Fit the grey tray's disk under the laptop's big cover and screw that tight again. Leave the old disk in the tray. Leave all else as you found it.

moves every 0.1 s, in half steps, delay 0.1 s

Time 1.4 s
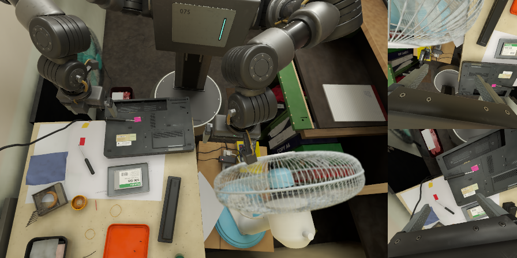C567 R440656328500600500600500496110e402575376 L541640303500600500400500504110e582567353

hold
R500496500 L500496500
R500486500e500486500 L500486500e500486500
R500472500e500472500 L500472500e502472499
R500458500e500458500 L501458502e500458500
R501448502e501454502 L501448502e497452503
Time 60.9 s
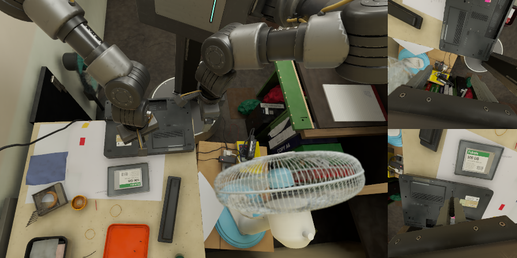C567 R477668312500600500420500440010e438561344 L526651329500600500488500599092e572544310

R500504500500370500500e493510499
R500504500500372500500
R500504500500372500500e497504499
R500504500500378500500
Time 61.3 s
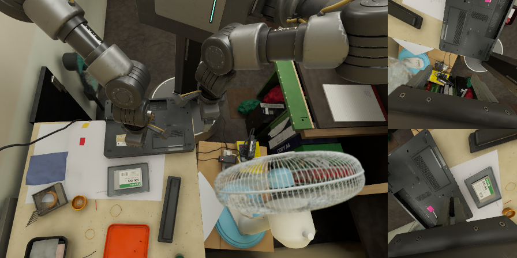C567 R477668312500600500508500400010e438561344 L526651329500600500488500599092e572544310

R500504500502420499500
R498504501502466499500
R500504500500494500500
hold
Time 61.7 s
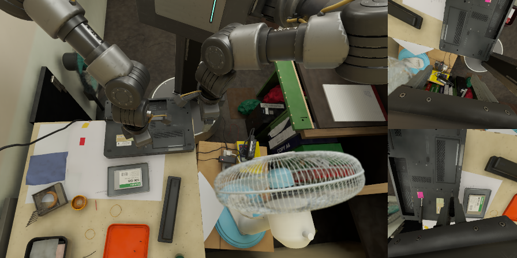C567 R477668312500600500542500409010e438560344 L526651328500600500488500599092e572544310

hold
R500500500
R500496500500508500500
R500496500500550500500
R500496500500596500500
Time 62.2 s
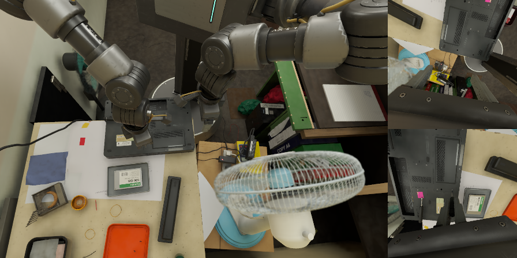C567 R477668312500600500538500408010e438561344 L526651328500600500488500599092e572544310

R500498500500624500500
R500500500500630500500
R500500500500630500500
R500500500498630501500
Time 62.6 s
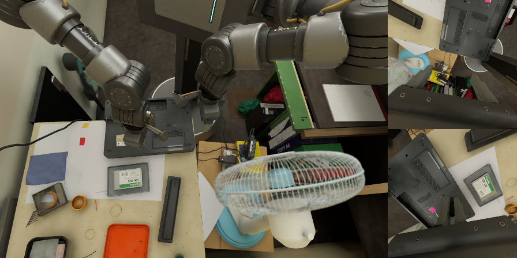C567 R477667312500600500467500405010e434565343 L526651328500600500488500599092e572544310

R500500500498628501500e489524496
R500500500500628500500
R500500500500630500500
R498500501500628500500
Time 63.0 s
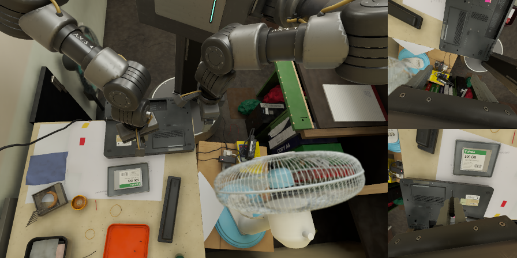C567 R477667312500600500402500478010e430572342 L526651328500600500488500599092e572544310

R498500501500626500500e497518497
R500500500500628500500e497506499
R500500500500630500500e500500500
R501500502500628500500e500500500
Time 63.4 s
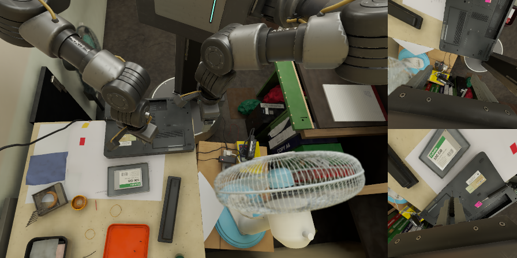C567 R477667312500600500422500563010e429575342 L526651328500600500488500599092e572544310

R499500503500628500500e504496500
R498500501500628500500e504494500
R500500500500628500500e500500500
R501500502500628500500e502502499
